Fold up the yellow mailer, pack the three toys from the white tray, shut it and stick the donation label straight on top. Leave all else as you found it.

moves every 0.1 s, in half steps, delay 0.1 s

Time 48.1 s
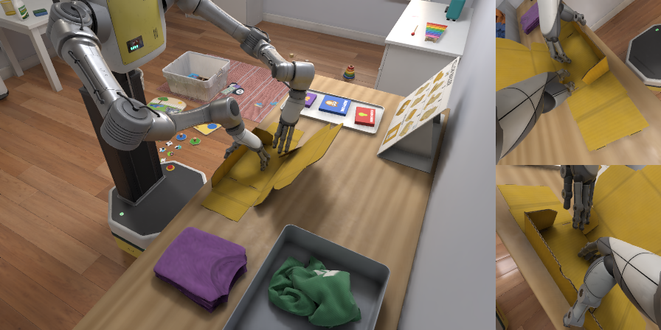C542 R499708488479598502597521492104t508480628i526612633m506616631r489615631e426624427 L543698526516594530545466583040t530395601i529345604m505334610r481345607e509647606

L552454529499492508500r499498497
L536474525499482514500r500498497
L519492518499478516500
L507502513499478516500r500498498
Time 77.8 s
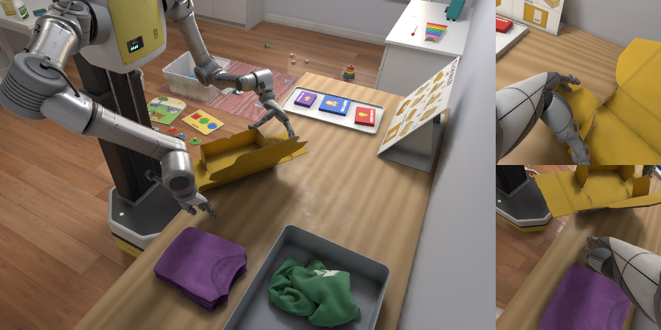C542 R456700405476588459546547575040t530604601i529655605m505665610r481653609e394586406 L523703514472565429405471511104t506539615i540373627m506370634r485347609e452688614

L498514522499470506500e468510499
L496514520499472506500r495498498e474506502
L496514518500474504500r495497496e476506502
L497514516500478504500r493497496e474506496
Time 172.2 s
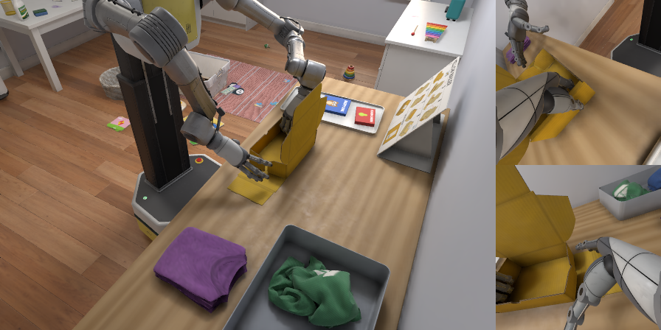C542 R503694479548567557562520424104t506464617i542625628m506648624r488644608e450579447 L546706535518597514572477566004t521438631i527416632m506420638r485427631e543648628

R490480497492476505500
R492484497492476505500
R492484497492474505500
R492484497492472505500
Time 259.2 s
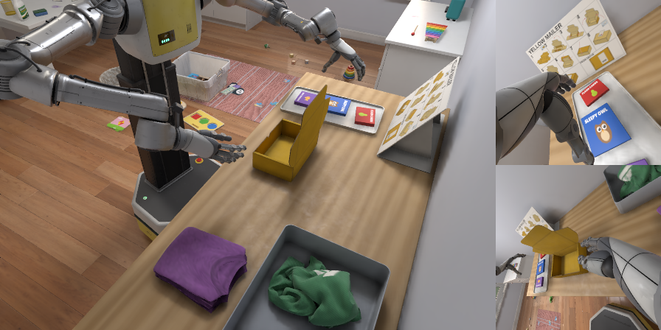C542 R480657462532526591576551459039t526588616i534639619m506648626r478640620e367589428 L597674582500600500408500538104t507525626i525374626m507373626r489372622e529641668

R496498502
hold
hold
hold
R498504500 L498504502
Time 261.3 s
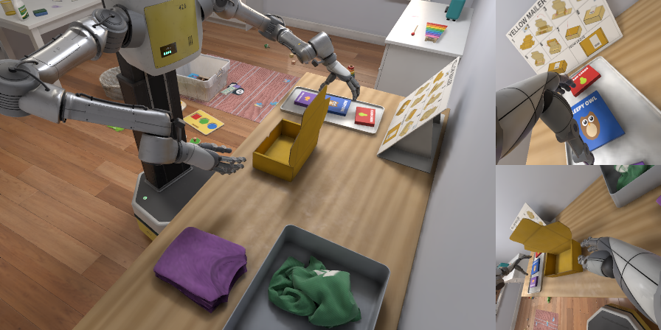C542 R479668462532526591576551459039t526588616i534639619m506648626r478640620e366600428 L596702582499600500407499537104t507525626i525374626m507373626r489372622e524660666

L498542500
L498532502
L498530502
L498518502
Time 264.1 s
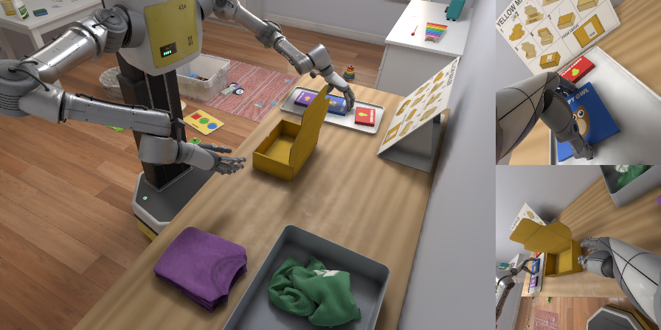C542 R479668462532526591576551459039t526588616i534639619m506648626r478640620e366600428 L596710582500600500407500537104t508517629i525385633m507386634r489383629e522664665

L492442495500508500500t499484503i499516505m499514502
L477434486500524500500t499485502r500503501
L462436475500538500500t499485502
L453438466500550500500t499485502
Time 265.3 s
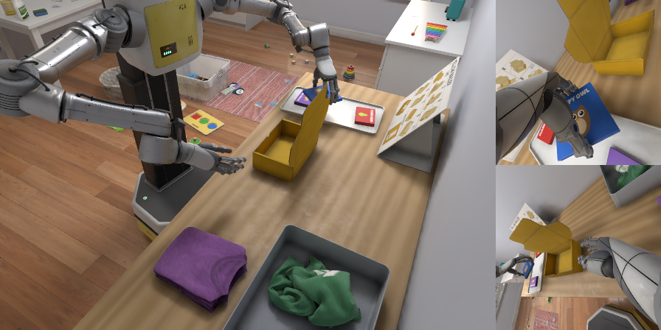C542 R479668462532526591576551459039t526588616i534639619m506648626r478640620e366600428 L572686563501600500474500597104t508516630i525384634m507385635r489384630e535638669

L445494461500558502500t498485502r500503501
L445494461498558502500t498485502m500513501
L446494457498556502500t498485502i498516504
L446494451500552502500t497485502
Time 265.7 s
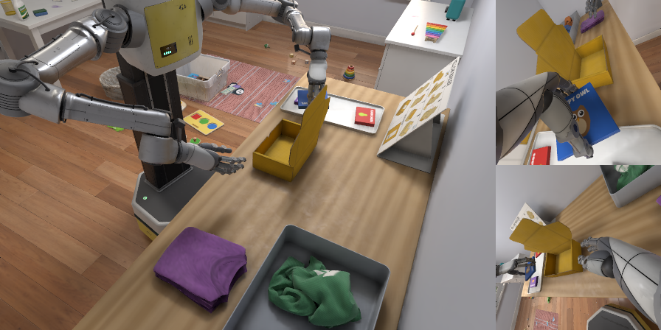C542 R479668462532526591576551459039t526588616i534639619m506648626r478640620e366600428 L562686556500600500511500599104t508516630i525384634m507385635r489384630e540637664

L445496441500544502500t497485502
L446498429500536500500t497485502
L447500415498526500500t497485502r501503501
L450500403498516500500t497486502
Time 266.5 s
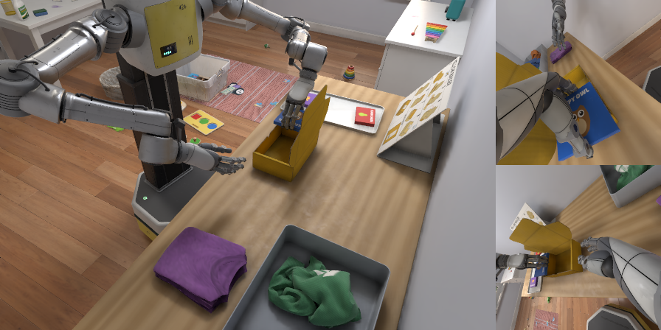C542 R479668462532526591576551459039t526588616i534639619m506648626r478640620e366600428 L541687522500600501549499587104t508516630i525385634m507385635r489384630e550648628

L460502410t497486502
L480500456t497486502
Lt497486502
Lt496486502
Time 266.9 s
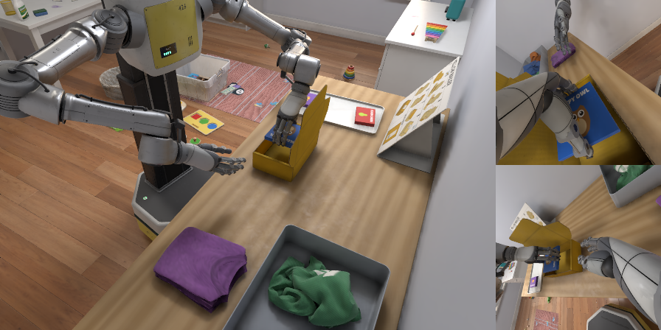C542 R479669462532526591576551459039t526588616i534639619m506648626r478640620e366600428 L533688503500600501550499587104t508516630i525385634m507385635r489384630e549652609

Lt496486502
L500498502t496486502
L502502500t496486502m500513501
L510524495t496486502r500503501
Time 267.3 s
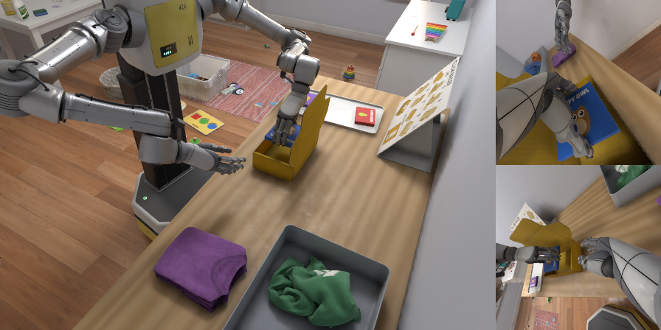C542 R479668462532526591576551459039t526588616i534639619m506648626r478640620e366600428 L534688503500600500549500587104t508516630i525385634m507386635r489385630e549653610

L517548491t496486502
L514562495t496486502
L506564499t496486501
L500562502t496486501
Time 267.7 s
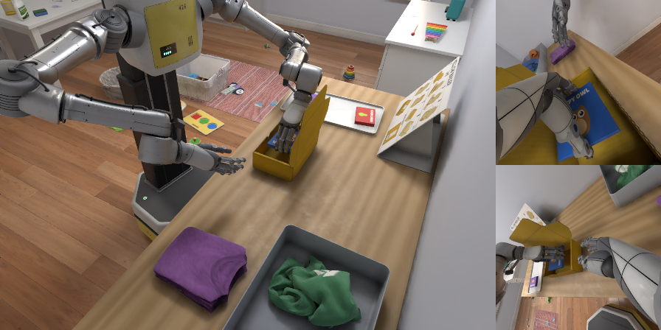C542 R479668462532526591576551459039t526588616i534639619m506648626r478640620e366600428 L536698501500600500549500587104t508516630i525385634m507386635r489385630e546657609

L498556504t496486501r500504501
L498540502t496487502
L500522502t496487502
L500514502t496486502
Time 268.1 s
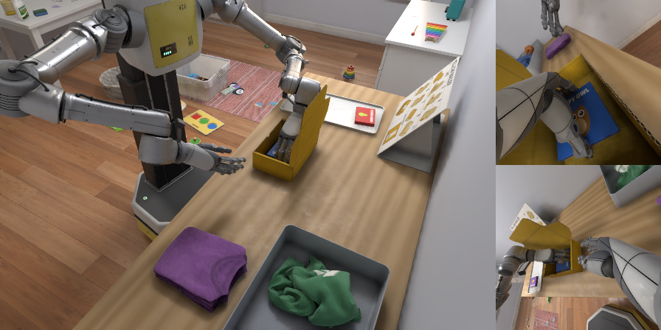C542 R479668462532526591576551459039t526588616i534639619m506648626r478640620e366600428 L536708501500600500549500587104t508516629i525385634m507386635r489385630e544661609

L500510502t496486502r501503501
L500506502t496486502
Lt496486502
Lt496486502r500503501
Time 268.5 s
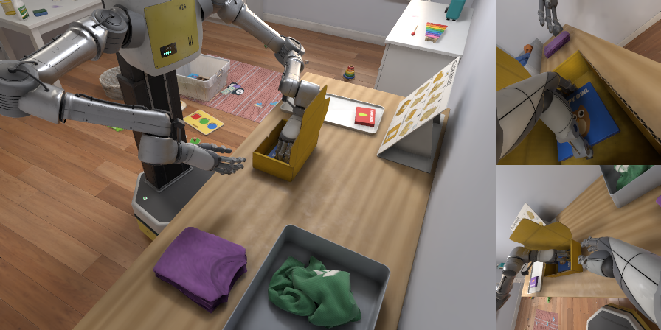C542 R479668462532526591576551459039t526588616i534639619m506648626r478640620e366600428 L536711501500600500549500587104t508517629i525385634m507386635r490385630e543662609

Lt496486502
Lt497489502i499511503m500509501
Lt499496500i500504501m500503500r500501500
Lt500500499i500499500m500499500r500499500
Lt500501500r500499499
Lt500501500i500500499m500499500r500499499
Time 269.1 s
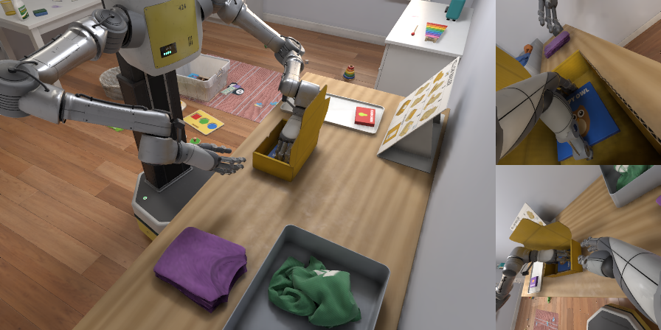C542 R479668462532526591576551459039t526588616i534639619m506648626r478640620e366600428 L536711501500600500549500587104t508518628i525383633m507385635r489384630e543662609

Lt500501499i500500499m500499499r500499499
Lt500502498i500494497m500497498r500497498
Lt499506497i500491493m500492494r500491495
Lt499511496i500491491m499488492r500491494
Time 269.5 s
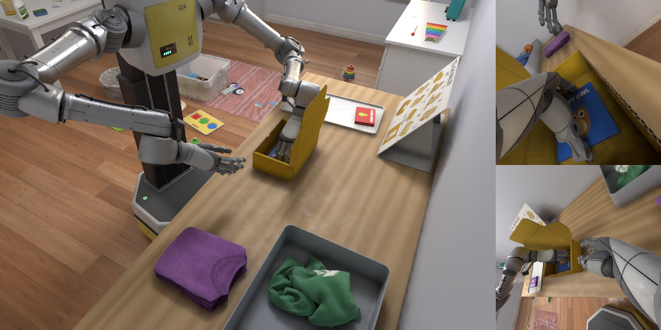C542 R479668462532526591576551459039t526588616i534639619m506648626r478640620e366600428 L536711501500600500549500587104t508520627i525382633m507383633r489382629e543662609

Lt499507497i500489490r500491494
Lt500503499i500494495
Lt500497502i500497500
Lt500498501
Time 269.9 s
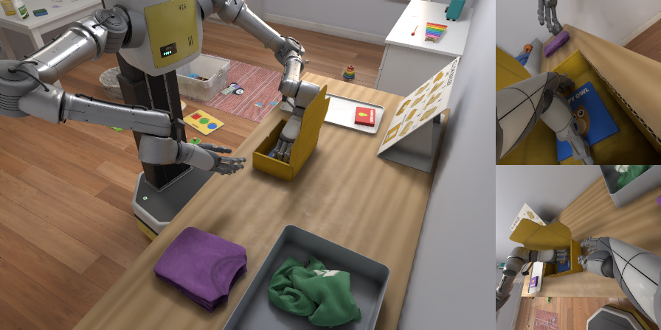C542 R479668462532526591576551459039t526588616i534639619m506648626r478640620e366600428 L536711501500600500549500587104t507528625i525371623m506372626r489372622e543662609

Lt500498500
Lt500499500r499500500
hold
L498492504
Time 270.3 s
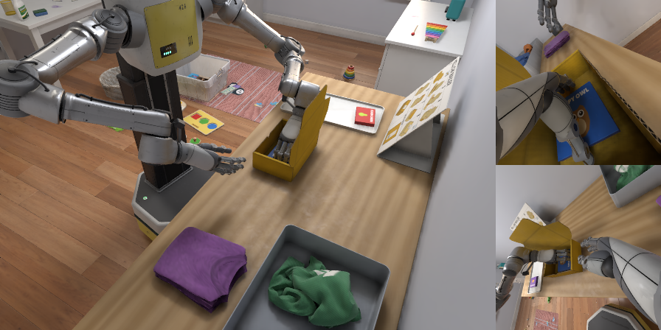C542 R479668462532526591576551459039t526588616i534639619m506648626r478640620e366600428 L536711501500600500549500587104t507526626i525372625m506372626r489372622e543662609

L498458504
L497424506
L497408508
L499412516
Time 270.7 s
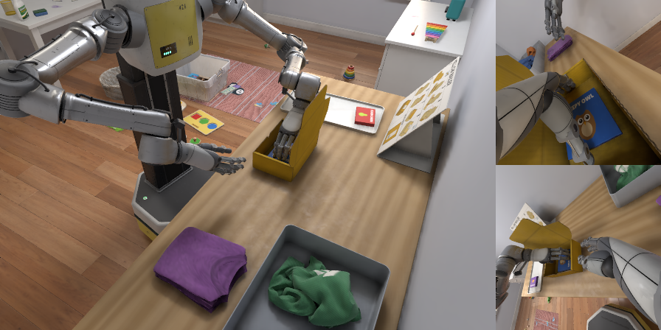C542 R479668462532526591576551459039t526588616i534639619m506648626r478640620e366600428 L536701502500600500549500587104t507526626i525372625m506372626r488372622e545659610

L514432547
L529454579500498502500
L541472608e507476597
L546482620502496502500
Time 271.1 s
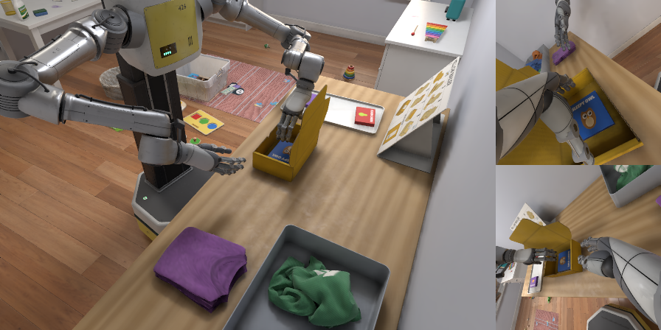C542 R479668462532526591576551459039t526588616i534639619m506648626r478640620e366600428 L540688513500600499548501588104t507526626i525372625m506372626r488372622e549651618

L552488621
L558488614502496500500
L569492603502496500500
L581494587502494500500
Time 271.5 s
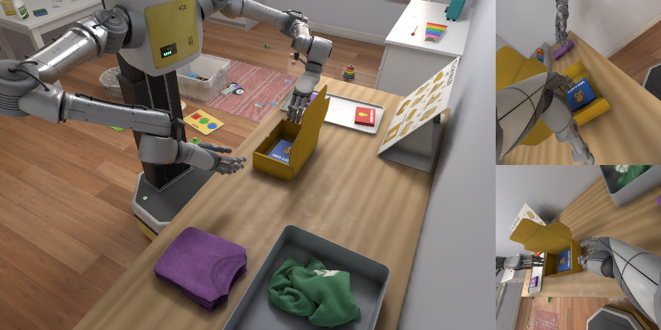C542 R479668462532526591576551459039t526588616i534639619m506648626r478640620e366600428 L551685537500600499546500589104t507526626i525372625m506372626r488372622e548644641

L596496571502492502500
L606498556502492500500
L615500542500490500500
L622500533500490500500
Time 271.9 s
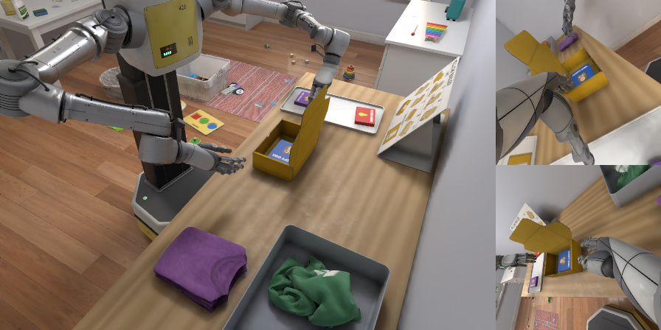C542 R479668462532526591576551459039t526588616i534639619m506648626r478640620e366601428 L571685551500600500541501591104t507526626i525372625m506372626r488372622e547637651

L624500529502490498500
L624502529502490498500
L624502529502488498500
L624500529502488498500
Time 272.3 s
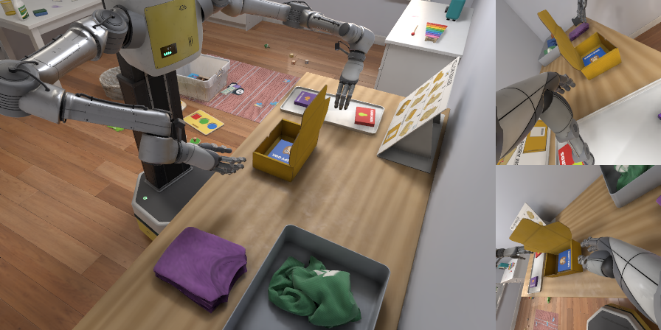C542 R479668462532526591576551459039t526588616i534639619m506648626r478640620e366600428 L601685558498600499533501594104t507526626i525372625m506372626r488372622e552635642

L624500529502488496500
L616500526500490496500
L571500516
L524500506
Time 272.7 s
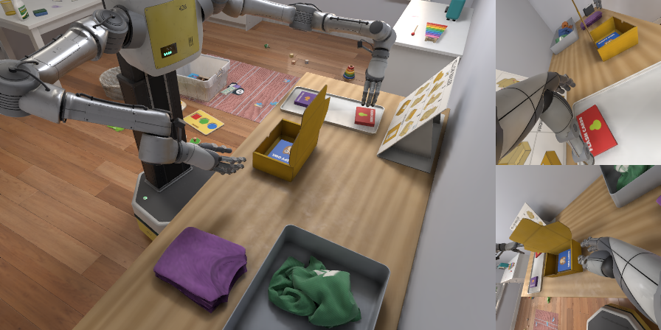C542 R479668462532526591576551459039t526588616i534639619m506648626r478640620e366600428 L622686563498600498527502596104t507526626i525372625m506372626r488372622e556633630

L500498502
hold
L498498500
hold
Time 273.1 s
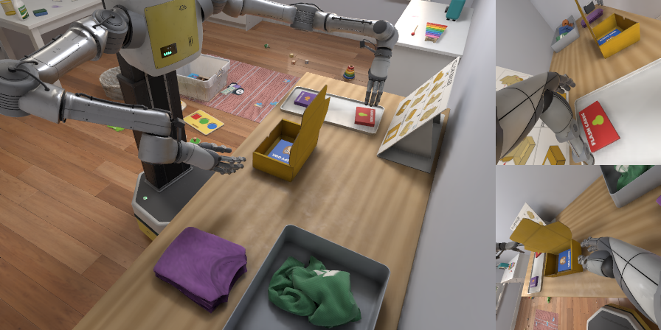C542 R479668462532526591576551459039t526588616i534639619m506648626r478640620e366600428 L623686563500600499527501596104t507526626i525372625m506372626r488372622e557632627

L498518500t500499500i500501500m500501500
L498552500
L498578502
L500582502502498500500
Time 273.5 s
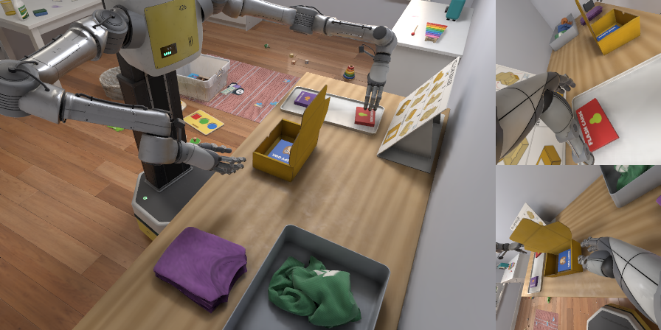C542 R479668462532526591576551459039t526588616i534639619m506648626r478640620e366600428 L624693563500600499527501596104t507525626i525373625m506372626r488372622e556634625

L500568502
L498550502
L496536502
L496530502
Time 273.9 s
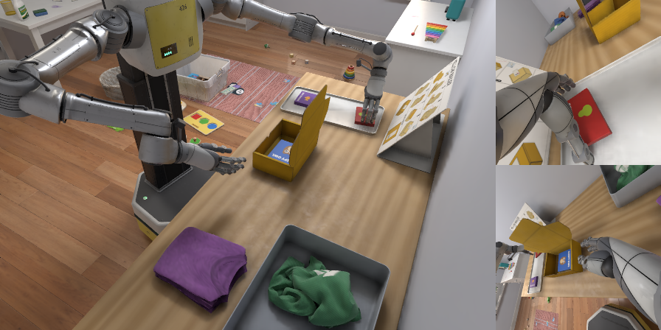C542 R479668462532526591576551459039t526588616i534639619m506648626r478640620e366600428 L624707563499600500527500596104t507525626i525373625m506372626r488372622e555639618

L496522500
hold
hold
L496496502
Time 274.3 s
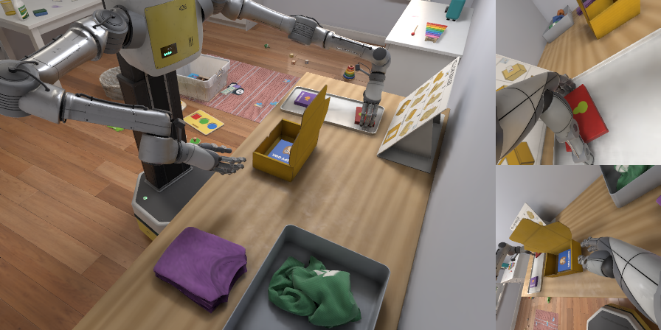C542 R479668462532526591576551459039t526588616i534639619m506648626r478640620e366600428 L624711563499600500527500596104t507525626i525373625m506372626r488372622e555641615

L496498502
hold
Lt500498500i500501501m500501501r500502501
Lt501495502i500504504m500505504r500505504
Lt501495502
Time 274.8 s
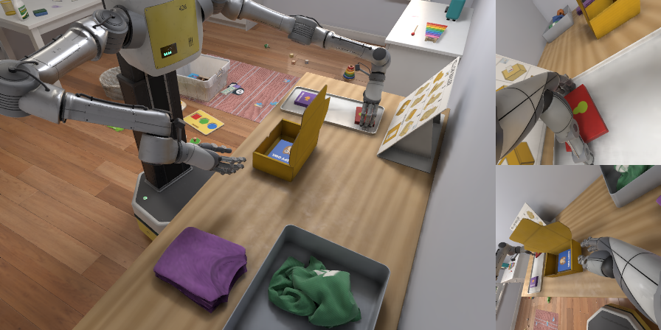C542 R479668462532526591576551459039t526588616i534639619m506648626r478640620e366600428 L624711563500600500527500596104t507523626i525374626m506374627r488373623e555641615

Lt501495502i500506504m500505504r500505503
Li500508504m500506503r500506503
Li500508504m500506503r500506503
Lt500498501i500506503m500506503
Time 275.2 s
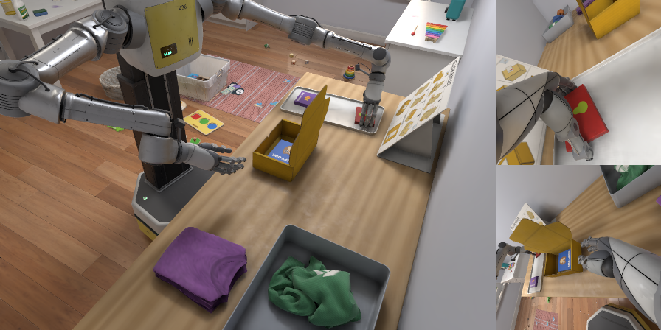C542 R479668462532526591576551459039t526588616i534639619m506648626r478640620e366600428 L624711563500600500527500596104t508518628i525381631m506380631r488380627e555641615

Lt500498502i500502502m500505503r500504503
Lt500497502i500499499r500503502
Lt500496502m500506502r500504502
Lt501495503m500507502r500505501
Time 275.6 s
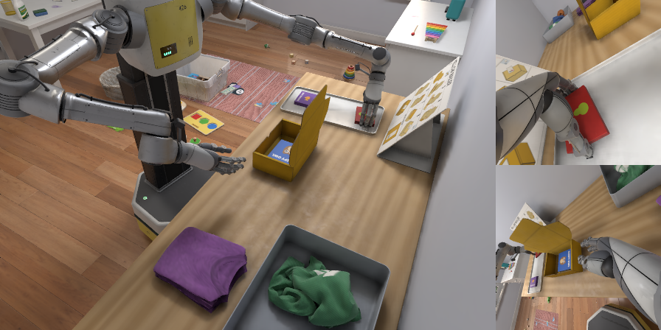C542 R479668462532526591576551459039t526588616i534639619m506648626r478640620e366600428 L624711563500600500527500596104t508515630i525383632m506383634r488385630e555641615

L498500502500500500500t500500499
Lt500500499i500499499m500506501r500499500
Lt500492502i500501500m500501500
Lt500485505i500505502m500504501r500499500
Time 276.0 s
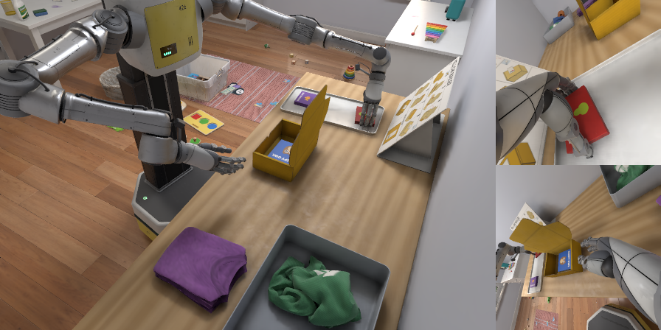C542 R479668462532526591576551459039t526588616i534639619m506648626r478640620e366600428 L624711563500600499527501596104t508515630i525383631m507385634r488385630e555640615

Lt500478506i499509503m500507501r500503501
L496496502t500477505i499510503m500510501r500504501
L496476502t500478504r500505501
L492452499t499479504e503484530
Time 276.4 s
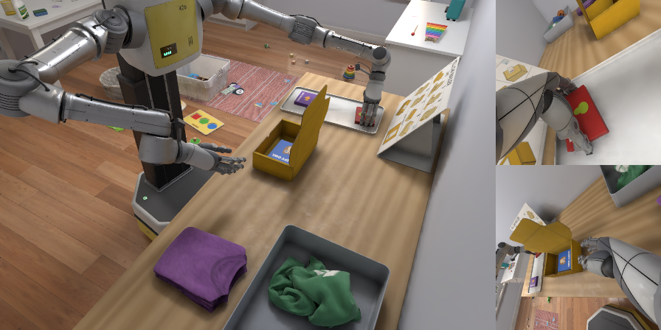C542 R479669462532526591576551459039t526588616i534639619m506648626r478640620e366600428 L624709563500600500527500596104t509512632i525384632m507385634r488384630e555640616

L470432495500502500500t499479504
L439426491500506500500t499479503
L409426486498508500500t499479504i500508502
L391434480498510502500t499479504
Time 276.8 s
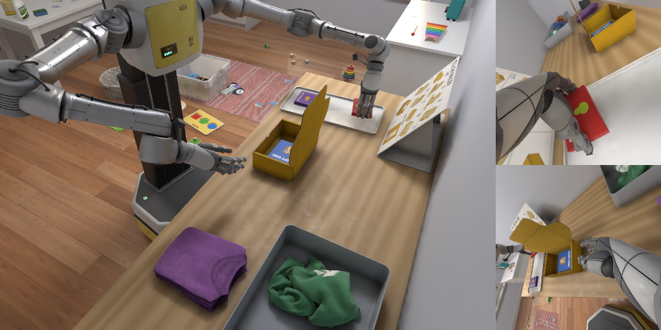C542 R479668462532526591576551459039t526588616i534639619m506648626r478640620e366600428 L616697562500600501529499596104t509512632i525385632m506385634r488385630e554638629

L384448478498512502500t499479504
L380460475500512502500t499479504
L374474475500512502500t499479504
L370482474500514504500t498479503e487496535
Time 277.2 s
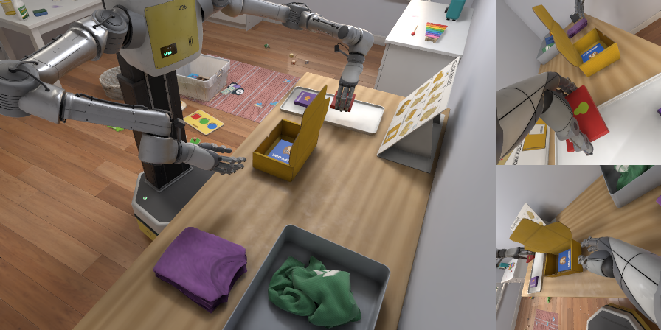C542 R479668462532526591576551459039t526588616i534639619m506648626r478640620e366601428 L592687556501600501537499593104t508512632i525385632m507385634r488385630e550637645

L368490472498514504500t498479503
L372492469498512502500t498480503r501504501
L381496459498510502500t498480504
L394496450500510502500t498480504
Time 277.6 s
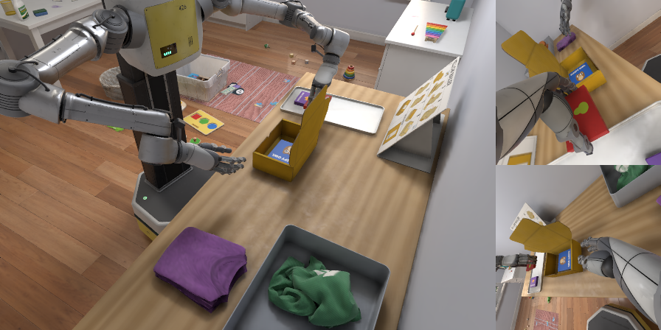C542 R479668462532526591576551459039t526588616i534639619m506648626r478640620e366601428 L563685549501600500545499589104t508512632i525385632m507385634r489385630e547638652

L409500436500508502500t498480504r500504501
L422500423t498480503
L438502412498502502500t498480503
L446502403t498480503
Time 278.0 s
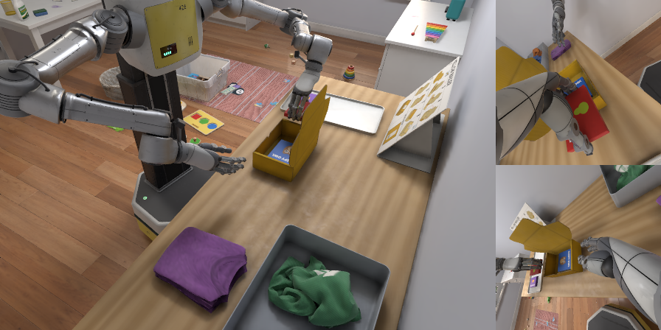C542 R479668462532526591576551459039t526588616i534639619m506648626r478640620e366601428 L546686533500600501549499587104t508512632i525385632m507385634r489385630e549645639

L453504397t498480503
L455504396t498480504
L457504396t498480504
L460502404t497481504
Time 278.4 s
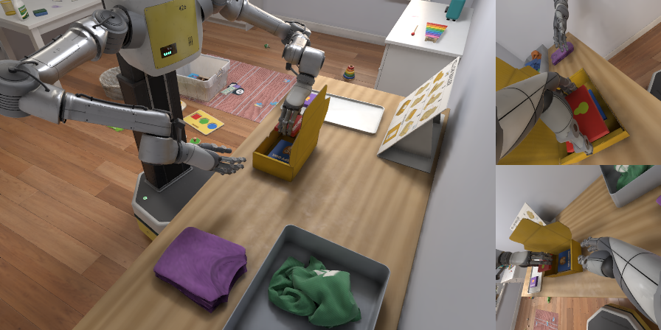C542 R479668462532526591576551459039t526588616i534639619m506648626r478640620e366600428 L537687511500600501549500587104t508513632i525385632m507385634r489385630e550651618

L475500440t497480503
L490498479t497481503
Lt497481503
Lt497481503r500505501
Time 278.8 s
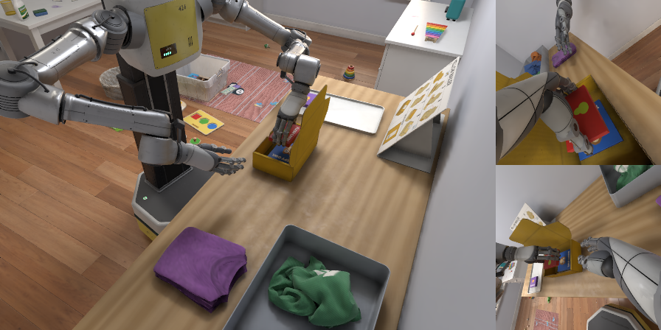C542 R479668462532526591576551459039t526588616i534639619m506648626r478640620e366600428 L533687503500600500549500587104t508512632i525385632m507385634r489385630e549653609

Lt497481504m500510502
Lt497481504
L502500502t497481504i500507502r500504501
Lt497480504i500506502
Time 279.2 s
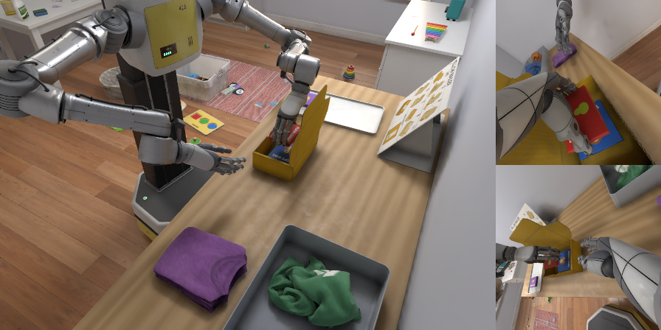C542 R479668462532526591576551459039t526588616i534639619m506648626r478640620e366600428 L534688503500600500549500587104t508513632i525386633m507386635r489386630e549653610

Lt497480504
Lt497481504
Lt497481504
Lt497481504
L504512500t497481504
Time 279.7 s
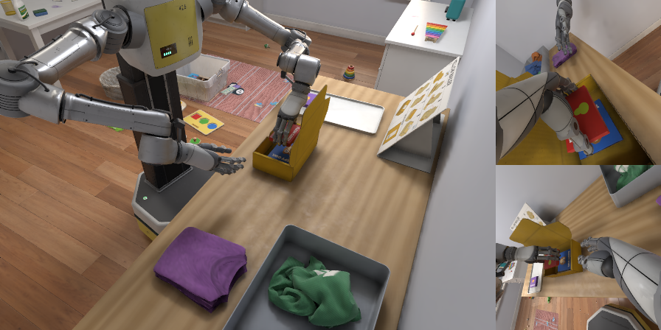C542 R479668462532526591576551459039t526588616i534639619m506648626r478640620e366600428 L534688503500600500549500587104t508513632i525386633m507386635r489385630e549653610

L512536495t497481504
L515558493500502500500t497481504
L508568497t497481504
L502560502t497481504
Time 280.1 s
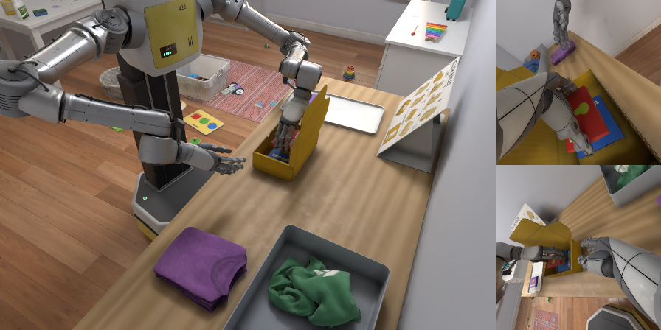C542 R479668462532526591576551459039t526588616i534639619m506648626r478640620e366600428 L536695502500600500549500587104t508513632i525386633m507386635r489385630e548655609

L500544504t497481504
L500530504t497481504
L498522502t497481504
L498514502t497481504
